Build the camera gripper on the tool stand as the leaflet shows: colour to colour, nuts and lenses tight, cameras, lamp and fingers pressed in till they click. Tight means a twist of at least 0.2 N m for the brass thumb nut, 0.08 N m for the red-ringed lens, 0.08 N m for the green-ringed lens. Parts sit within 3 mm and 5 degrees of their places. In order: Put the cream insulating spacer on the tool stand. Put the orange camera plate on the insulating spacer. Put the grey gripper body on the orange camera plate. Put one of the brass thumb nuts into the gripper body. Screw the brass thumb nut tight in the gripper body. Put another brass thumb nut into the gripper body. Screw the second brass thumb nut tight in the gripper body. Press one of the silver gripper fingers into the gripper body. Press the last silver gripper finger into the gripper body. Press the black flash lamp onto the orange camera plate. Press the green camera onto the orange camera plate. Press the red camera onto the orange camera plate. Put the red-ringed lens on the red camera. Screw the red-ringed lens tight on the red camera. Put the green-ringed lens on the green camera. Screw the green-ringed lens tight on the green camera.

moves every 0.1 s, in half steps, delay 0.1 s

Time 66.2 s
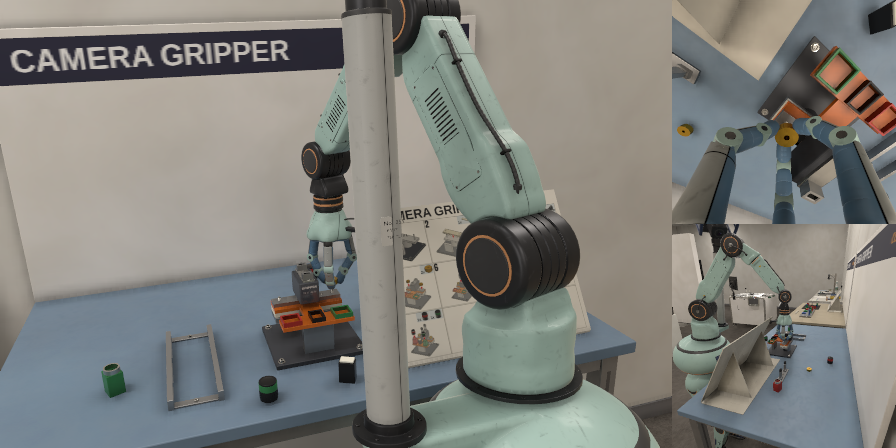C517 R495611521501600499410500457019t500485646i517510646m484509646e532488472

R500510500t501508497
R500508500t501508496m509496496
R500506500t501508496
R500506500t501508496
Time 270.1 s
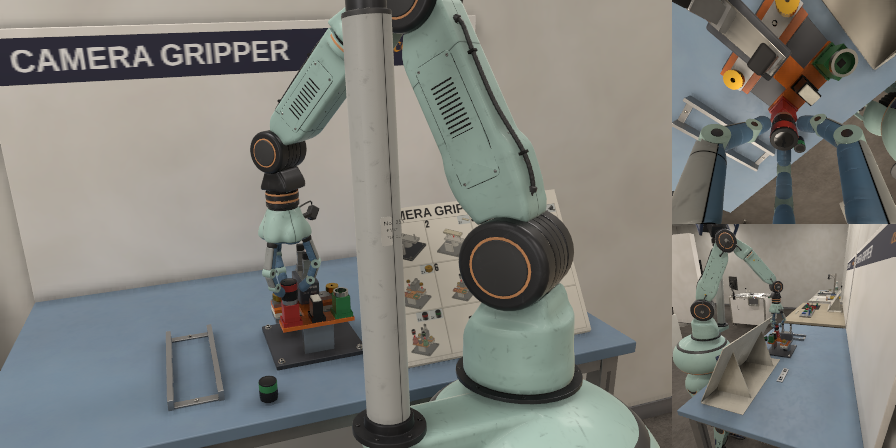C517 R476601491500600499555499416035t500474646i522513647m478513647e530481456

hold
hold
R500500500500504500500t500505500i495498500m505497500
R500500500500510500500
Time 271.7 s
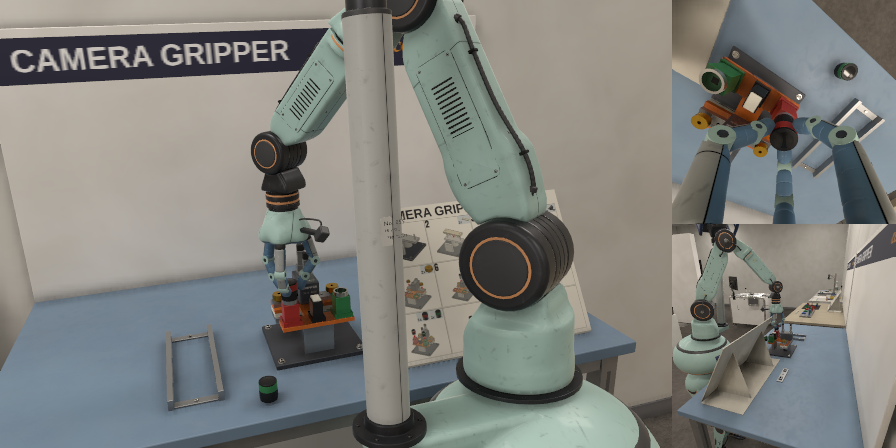C517 R476601491500600500401500485025t500480646i518510646m482511646e531481456

R501498502500608500500
R500498500500610500500
R501498502500608500500
R501498502500608500500
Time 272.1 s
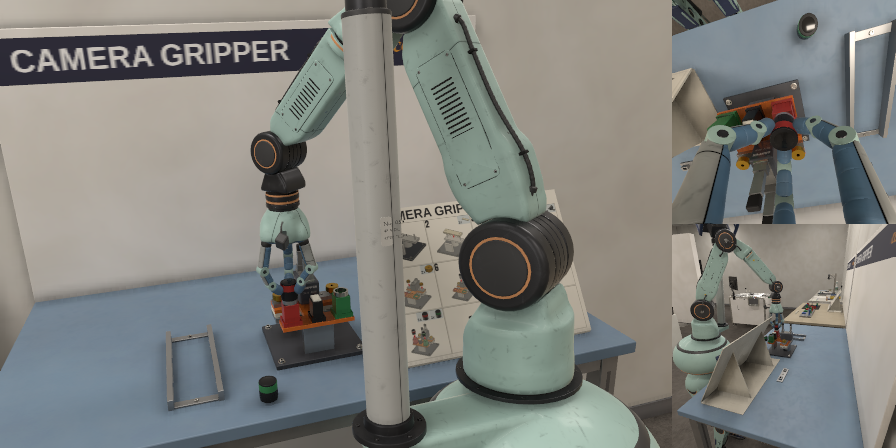C517 R476601491500600499422500562025t500479646i518510646m482511646e531481456

R500498500500610500500
R500498500500610500500
R501498502499610498500
R501498502499610498500
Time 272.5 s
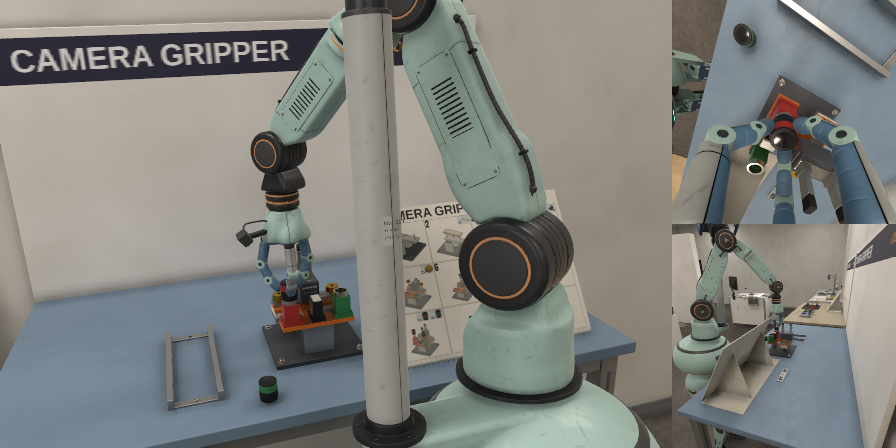C517 R476601491500600499493501600025t500479646i518510646m482511646e530481456

R500498500502610499500
R500498500502604499500
R500498500500586500500
R500498500500564500500t500513494i482493491m515488491
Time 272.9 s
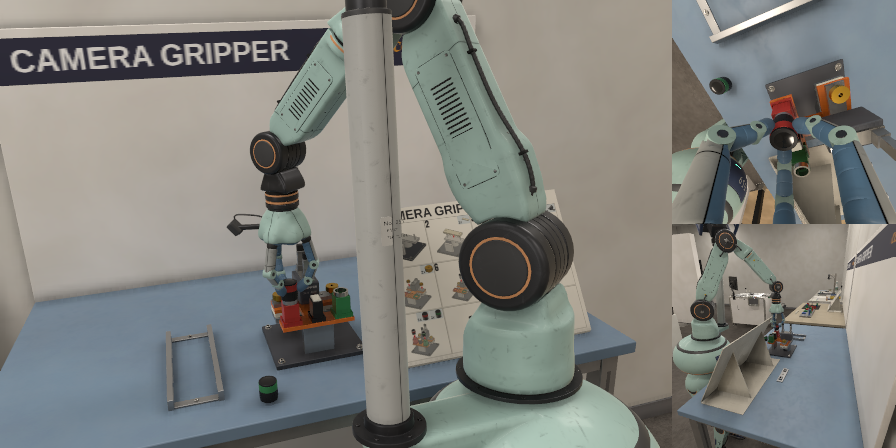C517 R476601491500600499563501578025t500480646i518509646m483512646e530481456

R500498500500546500500t500510495i484496493m512488493
R500498500500534500500t500512494i482495491m513487492
R500498500500522500500t500514494i480494490m515485491
R500498500502512499500t500516493i478493489m517484489
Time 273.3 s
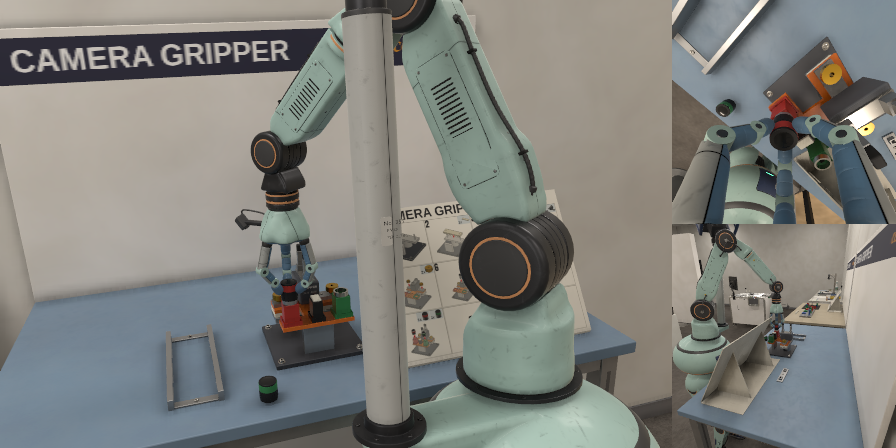C517 R476601491500600499582501558025t500479646i518508646m483512646e530481456

hold
R500498500500502500500
Rt500515493i477494488m516483489
hold
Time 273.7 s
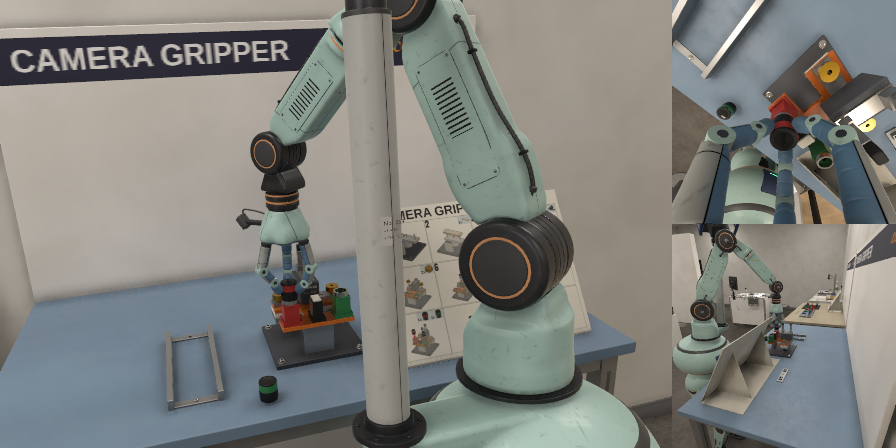C517 R476601491500600499582500557025t500480646i518508646m483512646e530481456

hold
Ri477495489m516482489
hold
R500496500
Ri476496488m515481489
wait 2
Rt500508497i488497495m509491495
R500494500t500501500i500499500m501500500
Rt500498500i502501500m498501500
R500494500t500496500i503502500m496502500
R502490499t500489499i509506499m491504499
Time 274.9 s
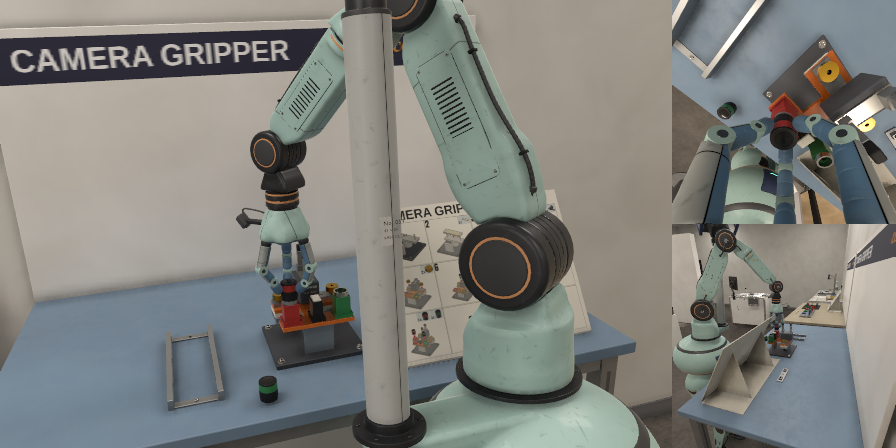C517 R476600491500600499583500556029t500478647i520509647m481513647e531481456

R502486499500498500500t500484500i513510500m485507500
R498474492500482500500t500488500i511508500m488505500
R495464483500464500500i506505500m493503500
R493470473500444500500
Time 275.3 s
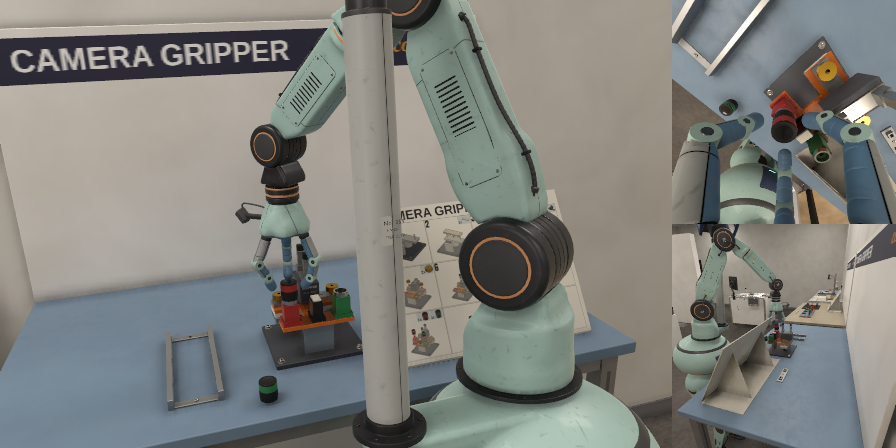C517 R475596490500600499577500564057t500463646i532517647m468519647e534479453

R491484465500430500500
R490494461498422499500
R490498461498422499500
R490500461498422501500
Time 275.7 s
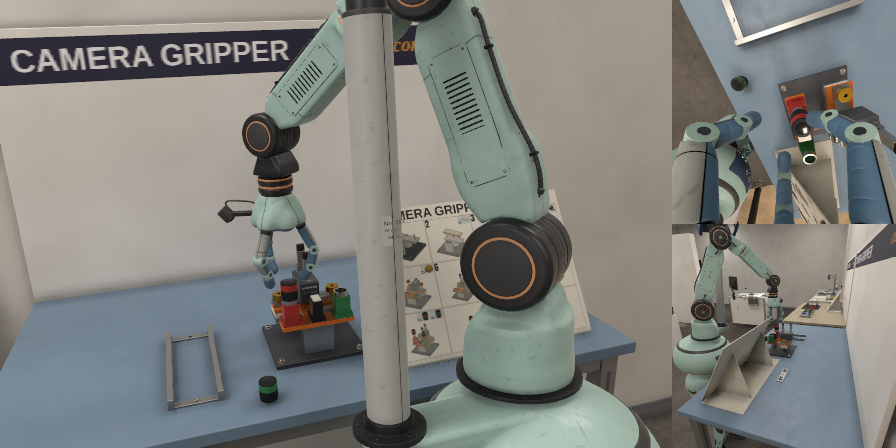C517 R474592482501600499534500594059t500463646i532518646m468519647e535478450

R490504461501420502500
R490512461501420502500
R490524463498424501500
R491542465498424499500
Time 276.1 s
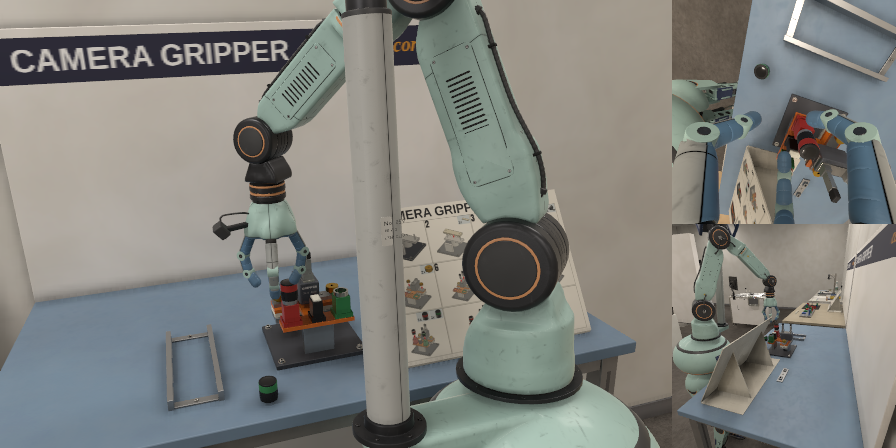C517 R471594474500600500474500597059t500463646i532518646m468519647e533478448

R491558465500424500500
R490570461500422500500
R490572461498422501500
R491570465499426502500
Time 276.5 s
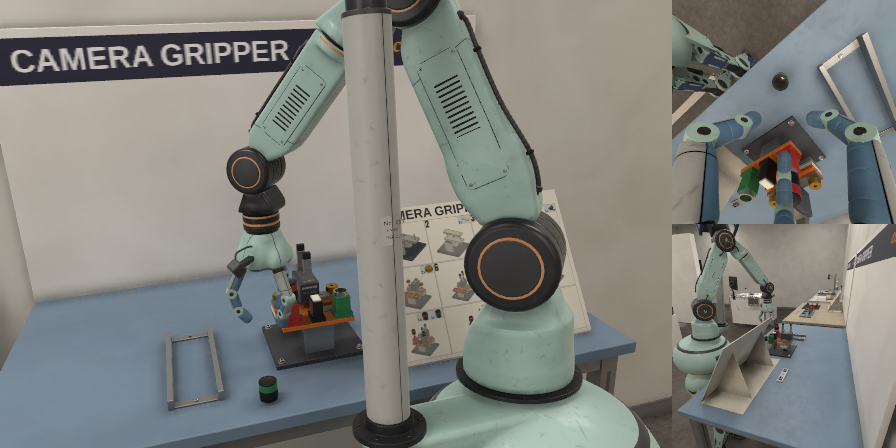C517 R469607466501600500425501566059t500463646i532518646m468519647e524482449

R492564469499434502500
R496554476500448500500
R496540485500464500500
R497528490499480502500
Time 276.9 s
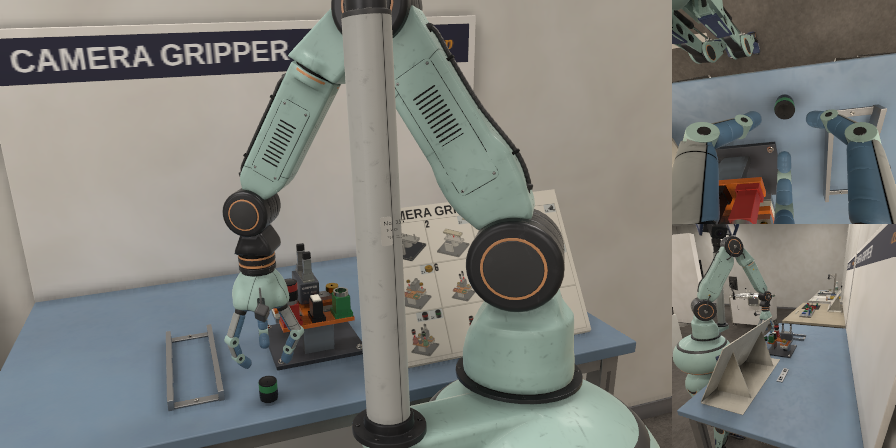C517 R468620460501600500404501527059t500463646i532518646m468519647e515486450

R499518496
R502508499500500500500
hold
R500500500
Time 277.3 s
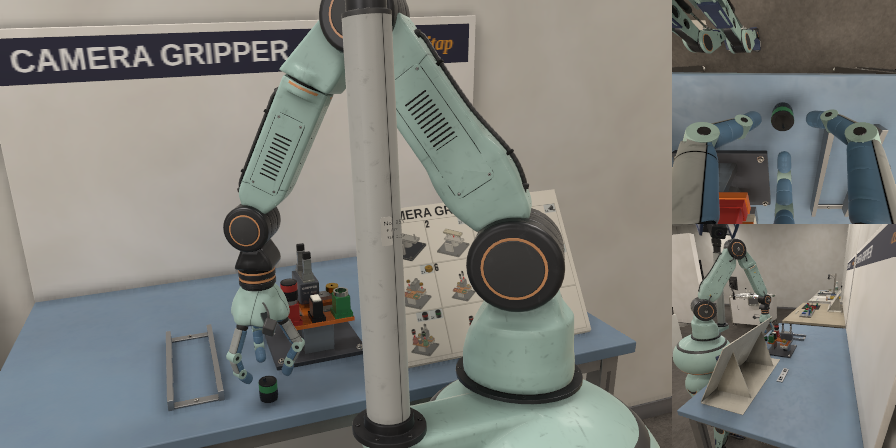C517 R468624459500600499402500521059t500463646i532518646m468519647e513488451

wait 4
R500502500
hold
hold
hold
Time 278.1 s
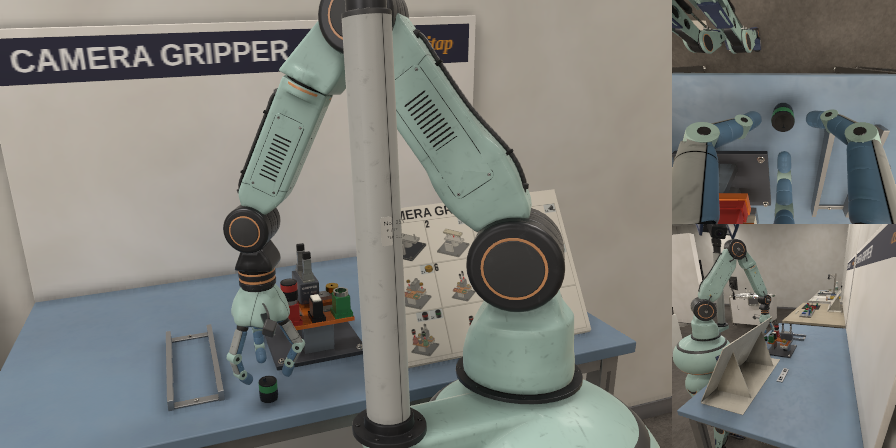C517 R468624459500600499402500522059t500463646i532518646m468519647e513488451

R502504499t500504500i496498500m504497500
R503512497
R503522495t500504500i496498500m504497500
R501528496t500504500i496498500m504497500
R501526498t500504500i496498500m504498500
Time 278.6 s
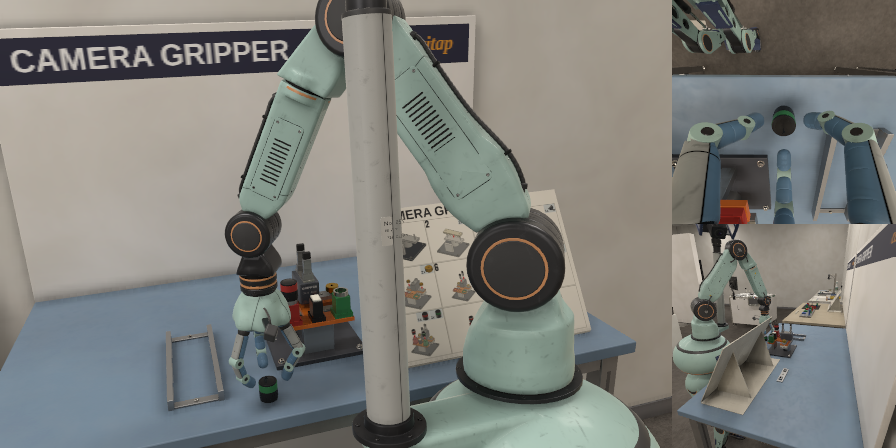C517 R468627458500600499402500522050t500467646i529516646m471516647e510490452

R500520500t500504500i496498500m504498500
R500516500t500504500i496498500m504498500
R500510500t500504500i496498500m504498500
Rt500504500i496498500m504497500
